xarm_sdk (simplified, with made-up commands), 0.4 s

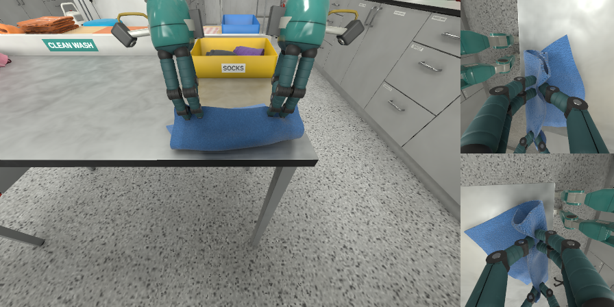R 444 -86 877, -21 11 -97, -98 0 21, 0, tips 0 -12 147, 12 4 148, -12 5 147. L 445 69 874, -22 -11 -97, 98 1 -22, 2, tips 0 11 146, 12 -9 148, -12 -8 148. Base. Head 0 48. Camera 187 0 1036, 67 0 -74, 0 -100 0
right.set_servo_cartesian([444.0, -86.2, 876.7, 167.6, 5.9, -91.2])
right.set_gripper_position(0)
right.move_thumb(0.0, -12.1, 146.8)
right.move_index(11.5, 3.7, 147.8)
right.move_middle(-11.5, 5.2, 147.1)
left.set_servo_cartesian([445.4, 68.6, 873.8, -167.1, 5.9, 91.7])
left.set_gripper_position(15)
left.move_thumb(0.0, 10.8, 146.4)
left.move_index(11.5, -9.2, 148.0)
left.move_middle(-11.5, -7.6, 147.7)
base.move(0.0, 0.0, 0.0)
head.move(0.0, 47.9)

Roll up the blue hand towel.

right.set_servo_cartesian([444.1, -86.2, 877.7, 167.8, 5.9, -91.2])
right.move_thumb(0.0, 3.0, 140.2)
right.move_index(11.5, -7.7, 142.3)
right.move_middle(-11.5, -4.3, 142.6)
left.set_servo_cartesian([446.5, 68.5, 875.1, -167.1, 5.9, 91.7])
left.set_gripper_position(0)
left.move_thumb(0.0, -3.4, 139.9)
left.move_index(11.5, 2.9, 142.6)
left.move_middle(-11.5, 4.1, 142.3)
base.move(-0.2, 0.0, 0.0)
head.move(-0.1, 47.9)
